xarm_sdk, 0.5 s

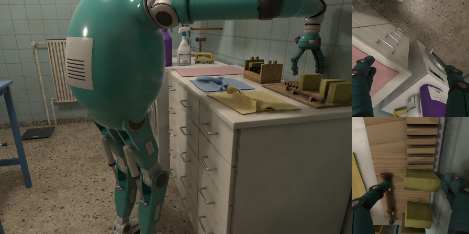R 428 -613 951, 1 0 -100, 82 -57 1, 99, tips 0 -47 145, 12 69 147, -12 69 147. L 400 272 1031, 14 0 -99, 0 100 0, 126, tips 0 75 145, 12 -74 147, -12 -74 147. Base. Camera -716 -889 1133, 72 61 -34, 64 -77 -1
right.set_servo_cartesian([428.0, -613.2, 951.2, 179.5, -0.1, 55.5])
right.set_gripper_position(668)
right.move_thumb(0.0, -47.1, 145.1)
right.move_index(11.5, 69.4, 147.0)
right.move_middle(-11.5, 68.7, 147.1)
left.set_servo_cartesian([399.7, 272.1, 1030.5, 179.9, 8.1, -179.8])
left.set_gripper_position(850)
left.move_thumb(0.0, 75.1, 145.5)
left.move_index(11.5, -74.0, 146.6)
left.move_middle(-11.5, -74.0, 146.6)
base.move(0.0, 0.0, 0.0)

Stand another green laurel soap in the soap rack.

right.set_servo_cartesian([428.4, -613.6, 934.3, 179.4, -0.1, 55.5])
right.move_thumb(0.0, -47.7, 145.2)
right.move_index(11.5, 68.9, 147.0)
right.move_middle(-11.5, 68.1, 147.1)
left.set_servo_cartesian([399.8, 272.2, 1030.4, 179.9, 8.1, -179.8])
